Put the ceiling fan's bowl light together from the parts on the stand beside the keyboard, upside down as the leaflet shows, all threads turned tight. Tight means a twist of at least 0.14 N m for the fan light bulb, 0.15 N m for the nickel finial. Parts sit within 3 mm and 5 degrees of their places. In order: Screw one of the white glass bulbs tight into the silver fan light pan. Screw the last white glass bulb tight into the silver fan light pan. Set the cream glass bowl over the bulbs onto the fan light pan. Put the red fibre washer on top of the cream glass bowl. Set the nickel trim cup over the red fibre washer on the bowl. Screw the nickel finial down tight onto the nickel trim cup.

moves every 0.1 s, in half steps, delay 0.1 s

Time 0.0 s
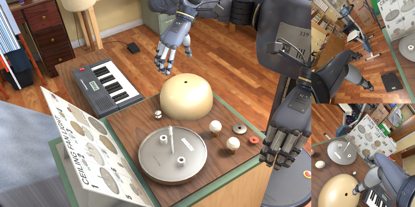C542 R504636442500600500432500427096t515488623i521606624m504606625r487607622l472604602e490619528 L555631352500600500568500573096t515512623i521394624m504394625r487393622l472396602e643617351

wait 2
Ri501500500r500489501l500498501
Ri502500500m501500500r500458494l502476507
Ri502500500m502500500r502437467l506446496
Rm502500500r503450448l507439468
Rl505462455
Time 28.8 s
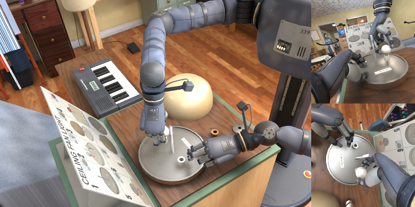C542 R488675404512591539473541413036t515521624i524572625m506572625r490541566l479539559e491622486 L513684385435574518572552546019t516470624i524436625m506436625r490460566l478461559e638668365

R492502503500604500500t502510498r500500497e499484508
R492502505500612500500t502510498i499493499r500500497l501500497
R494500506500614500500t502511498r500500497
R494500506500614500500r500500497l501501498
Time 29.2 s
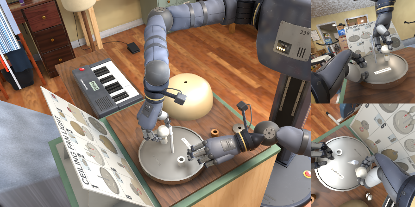C542 R488676404536591519420541457034t515522624i524571626m506571625r490540562l479539556e491620487 L513684385435574518572552546018t516470624i524436625m506436625r490460566l478461559e638669364

R498500506502614500500r500500497l500500498e505490484
R500502506502616500500
R500502506500616500500r500501497l500501498
R502500506500614500500
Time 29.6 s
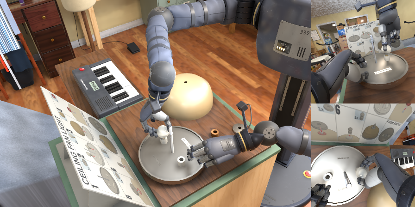C542 R488676405538591485415541533034t515522624i524571626m506571625r490540559l479539553e491620484 L513684385435574518572552546019t516470624i524436625m506436625r490460566l478461559e638669364

R504500504500614500500e508500479
R504500502500606500500r499501498l500501499 Lt492518502
R504500500500590500500
R500502500500544498500t501505499i500497499m500497499r500500499
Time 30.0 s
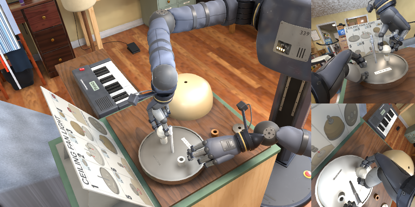C542 R488676405515591462465541584034t514522624i524571626m506571625r490542557l479541551e493621480 L513684385435574518572552546018t516470624i524436625m506436625r490460566l478461559e638669364

R496500498500482498500t501500500i500499500m500499500r501499501l500499501
R492500495500432500500t500498500i500502500m500502500
R490500493500402500500t499497500i500503500m500503500r500500501e495488516 Lt492519501
R491502491502388500500t499496500i500504500m500504500e495486518
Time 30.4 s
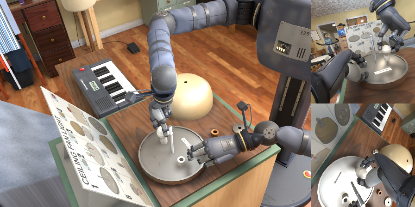C542 R488676405520591464455541579036t515521624i524572626m506572625r491541557l478540552e492621481 L513684385435574518572552546018t516470624i524436625m506436625r490460566l478461559e638669364

R493504491502386500500t500495500i500505500m500505500r500500502l501500502e495492518
R497504492500386500500r500499504l501498503
R497502490500386500500m501502500l500499505
R497502490500386500500
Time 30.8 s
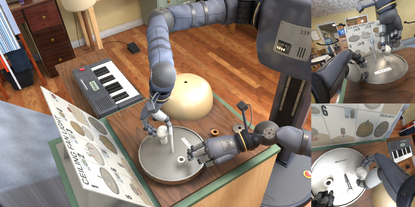C542 R488675405540591495409541510047t515516624i524578626m506578625r491540560l479539555e491619486 L513684385435574518572552546018t516470624i524436625m506436625r490460566l478461559e638669364

R501502490500386500500r500500502l500500503e497500512
R503502492500386500500e497498508
R505502492500386500500r500500502l501500502 Lt493519501
R504502494500392500500t500505500i500494500m500495500r499500503
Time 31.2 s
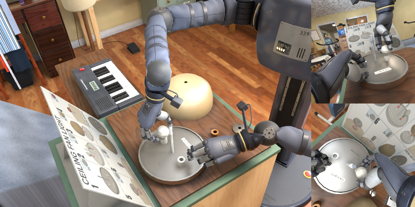C542 R488675404532591524427541445048t515515624i524578626m507578625r491540563l479539558e491620487 L513684385435574518572552546018t516470624i524436625m506436625r490460566l478461559e638669364

R504504496500402500500l500500501
R502502496500424500500t500505500i500494500m500495500
R500502498500452500500t500504500i500494500m500495500r500500501 Lt493519502
R500500498500476500500t500504500i500494500m500495500
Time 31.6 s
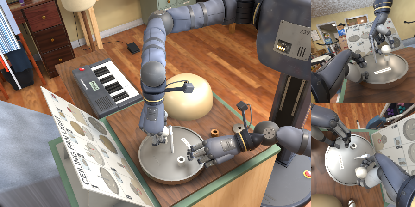C542 R488676404508591540480541411038t515520624i524573626m506573625r490540565l479539559e491623486 L513684385435574518572552546018t516470624i524436625m506436625r490460566l478461559e638669365

Rt500500501i500499500m500499500
R498502500500498498500t500503499i499497499m500498499
R498502500t501508498i499495498m500496498r500501498l501501498
Rt501512497i499492498m500494498r500500497
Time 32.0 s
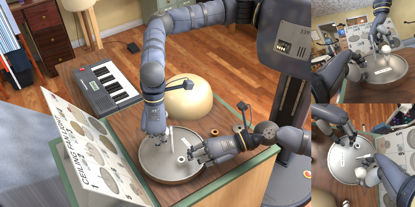C542 R488676404504592540491540409036t515521624i524571626m506571626r490540566l478539559e491623486 L513684385435574518572552546019t516470624i524436625m506436625r490460566l478461559e638669364

R498502500500506500500r500500497l501500497
R498502498500516500500r500500497l501500497
R496500500502536500500r500500497e500488502
R494500500502562500500r500500497l500500498
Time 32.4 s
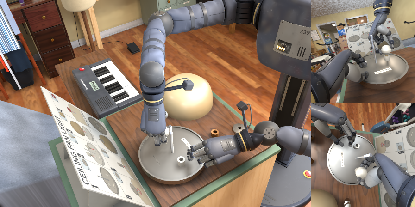C542 R488676404508591540483540410034t514522624i524570625m507571625r490540562l479540556e491622486 L513684385435574518572552546019t516470624i524436625m506436625r490460566l478461559e638669364

R492502501500586500500r500500497l500500498
R492502503500604500500
R492500505500612500500r500501497l500501498e500488500
R494500506500614500500e502482498
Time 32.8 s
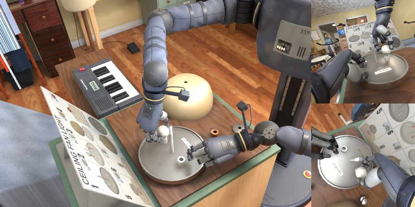C542 R488676404531591526431541441034t514522624i524570625m507571625r490540559l479540553e490620487 L513684385435574518572552546019t516470624i524436625m506436625r490460566l478461559e638669365

R496502506500614500500 Lt492518501
R498500506500614500500t503511498r500501499l500501499
R500500506500614500500
R502502506500614500500e505496480
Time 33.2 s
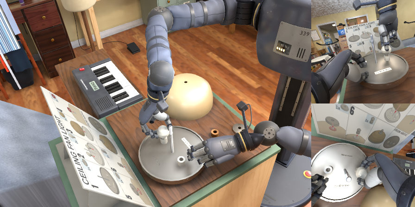C542 R488676405540591493410541513034t514522624i524570625m507571625r490541557l478541552e491620486 L513684385435574518572552546019t516470624i524436625m506436625r490460566l478461559e638669364

R502502504502616500500r499501499l500501499 Lt492518502
R504500502502616500500
R504500502500606498500
R504502500500588498500
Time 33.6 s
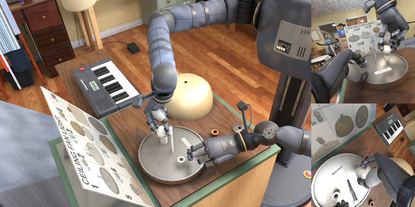C542 R488676405524592468443540572034t515522624i524570625m507571625r490542556l478542551e492620482 L513684385435574518572552546018t516470624i524436625m506436625r490460566l478461559e638669364

Rt501505499i499496499m500497499
R496500496500482500500t500501500i500501500m500500501e500490500
R492500495500432500500t500499500i500502500m500502500
R490502493500402500500t500497500i500502500m500503500
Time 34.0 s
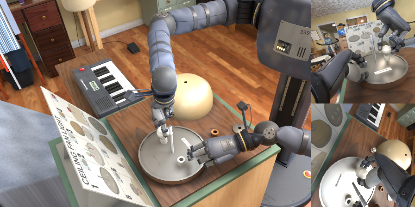C542 R488676405516591463462540583036t515521624i524572626m507572626r490542556l478542551e492620481 L513684385435574518572552546018t516470624i524436625m506436625r490460566l478461559e638669364

R491502491500390498500t500496500i500503500m500504499
R493502491500386498500t500495500i500506500m500506500r500499502l500499502e495492520
R497502492500384500500t500497500i500505500m500504500r501497503l500499503e493492519 Lt492519501
R497502490500386500500r500499506l501498505e495498518
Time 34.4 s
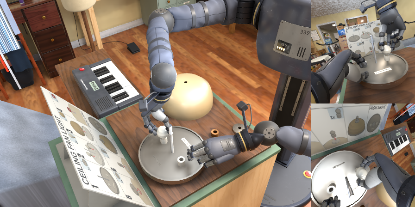C542 R488676405539591487413541528046t515516624i524577626m507577625r490541557l478542552e491619485 L513684385435574518572552546018t516469624i524436625m506436625r490460566l478461559e638669364

R499502490500386500500r500499504l501497504e495504514
R501506492502386500500r500500503l501498503e497506512
R501502490500386500500r500500502l501499503
R505502492500386500500r500500502
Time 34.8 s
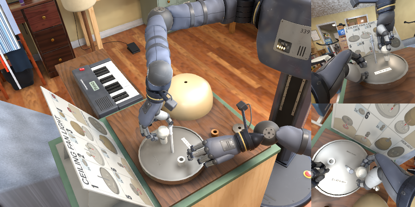C542 R488676405535591521422541453048t515516624i524578626m507578625r490540562l479539557e491620487 L513684385435574518572552546019t515470624i524436625m506436625r490460566l478461559e638669365

R504502494500392500500t500505501i500495500m500495500r500500504l500500503
R504502496500404500500
R502502496500426500500t500505500i500495500m500495500e502504498
R500502496500452500500t500505500i500494500m500495500
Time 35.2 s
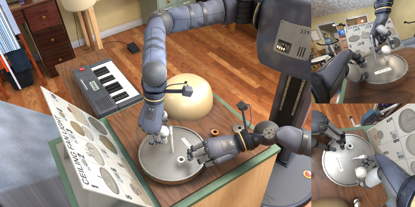C542 R488676404511591539475541412039t515520625i524574626m507574625r490540566l479539560e491622486 L513684385435574518572552546019t515470624i524436625m506436625r490460566l478461559e638669364

R500502498500474498500t500505500i500494500m500495500
Rt500501500i500499500m500499500
R500502500500498500500t500506499i499498499m500498499r500500499l500500499
Rt501510497i499496498m500496498r500500497l501500497
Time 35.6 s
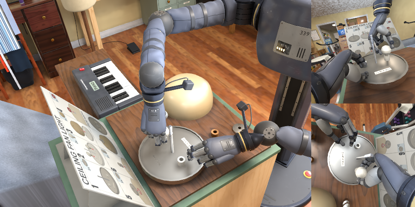C542 R488676404504591540491541409036t515521625i524572626m507572626r490540566l478539560e491623486 L513684385435574518572552546019t516470624i524436625m506436625r490460566l478461559e638669364

Rt501512497i499494499m500495498
R498502498500506500500t501517496i499491498m499491497r500500497l501501497
R496502498500516500500t502522494i499488497m499489496r500500497l501500497
R494502500500534500500t502523494r500500497l501500497
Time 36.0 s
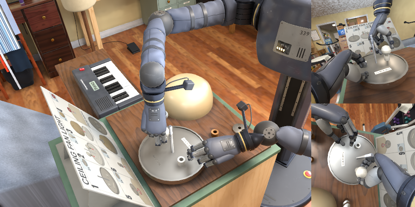C542 R488676404504591540489540409034t515523624i524572625m506571625r490540563l479539557e491623486 L513684385435574518572552546018t516470624i524436625m506436625r490460566l478461559e638669364

R492502499500560500500t503524493i499488497m500488496r500500497l500500498
R492502501500582500500r500500497l500500498e498490504
R492502503500598500500l500501498e499482508
R492502503500606500500 Lt493518502
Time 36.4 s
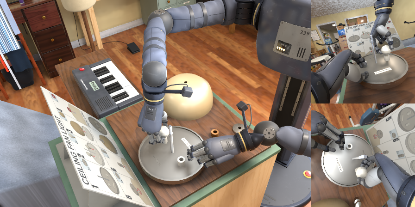C542 R488676404524591533446541426033t514523624i524571625m506571625r490540559l479539554e490620487 L513684385435574518572552546019t516470624i524436625m506436625r490460566l478461559e638669365

R494500506500610500500r500501498l500501498 Lt493518502
R494502506500610500500
R496502506500610500500
R498500506500608500500r499502499l500501499e503494484
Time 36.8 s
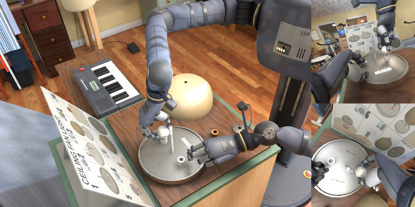C542 R488676405540591505409541488033t514523624i524571625m506571625r490540557l479540551e491620486 L513684385435574518572552546018t516470624i524436625m506436625r490460566l478461559e638670364

R498500506500608500500
R500502506500610500500
R502500506500610500500t509524494m499487496r500502499e508500477 Lt492518501
R504500504502604498500
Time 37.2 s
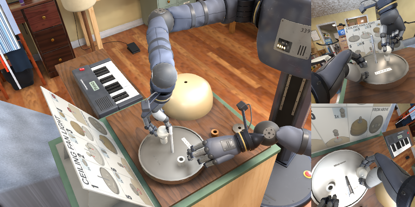C542 R488676405531591473429541557032t508524623i525570625m507571625r490542556l478541551e492620483 L513684385435574518572552546018t516470624i524436625m506436625r490460566l478461559e638669365

R504500502502594498500t515523494i497489498
R500502500500574498500
R496502496500548500500t519522494i496487497m500491497
R492502493500526500500t520522494 Lt492520501
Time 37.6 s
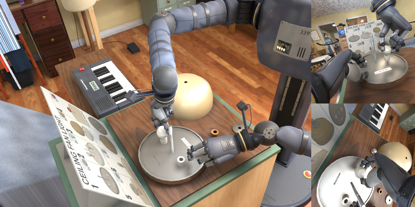C542 R489676406511591461475541588026t505527623i525570625m506566624r490543555l478541551e493621480 L513684386435574518572552546018t516469624i524436625m506436625r490460566l478461559e638669364

Rt521521494m500494498
R490502495498506498500
Lt492521501
R488504495498502500500
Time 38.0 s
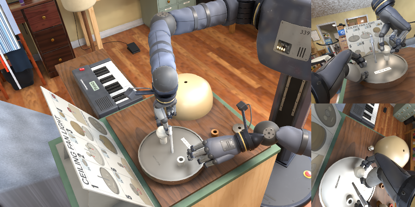C542 R489676406508592461482540590025t506527623i524570625m506565624r490543555l478541551e493621480 L513684386435574518572552546017t516469624i524436625m506436625r490460566l478461559e638669365

Rt521521493i498486496
Lt492522502
Rt511511498i499493498m500498499
R488502495t499500500i499500500m500501500
R488500495t499498500i500501500m500502500
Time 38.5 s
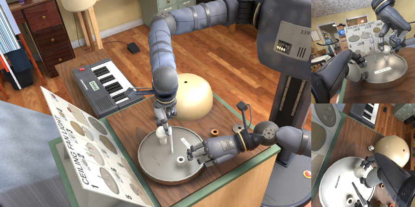C542 R489676406508591460481540590027t506527623i524571625m506566624r490543555l478541551e493621480 L512684386435573518572553546018t516469624i524436625m506436625r490460566l478461559e638670365

Rt501497500i500503500m500503500
R494500496t502497500i500504500m500503500
R496498496t505492501i500508500m500508501r500499502l500499501 Lt492522501
R498488498t508484501i500512500m500516501r500496504l500498505
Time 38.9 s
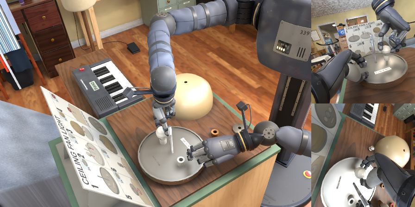C542 R488675406508591460482541590037t506521623i523576625m506571624r490543556l478541551e493621480 L512684385435574518572552546018t516470624i524436625m506436625r490460566l478461559e638669364

R500472498t508486501i500508500m500515501r500499505
R500456498t506510501i500488500m500490501r500498509l501499507e502466498
R498446498i500488500m500489500e506442498
R498430498502496500500i500488500m500488500e512424497
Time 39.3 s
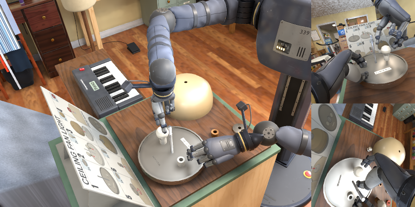C542 R488666406508591460482541589037t514521625i524573626m506572626r490540565l479539558e493614480 L512684385435574518572552546019t516470624i524436625m506436625r490460566l478461559e638669365

R496412500506490500500i500494500m500494500e521414494
R492398503510482503500t500504500i500495500m500495500e529406490 Lt492522502
R487394509514474505500t500500499i500499500m500499500e537404489
R483392515517466509500t501508498i500496499m500496498r500501499e545404489
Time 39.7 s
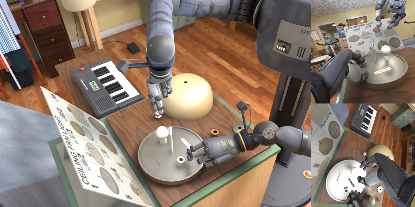C542 R487645407510594467470535589024t515527625i524567625m506567626r490540566l479539559e499594478 L512684385435574518572552546019t516470624i524436625m506436625r490460566l478461559e638669365

R477394518521460512500t500502500i500498500m500498500e549412494
R470400528523454516500t501507499i500496499m500496499e540430505 Lt492521501
R461408539523450520500t501513496i499493498m500493498r500500497l500500498e524446524
R456434553522444524500t500498500i500500501m500500501r500500501l500500501e508460549 L500514498
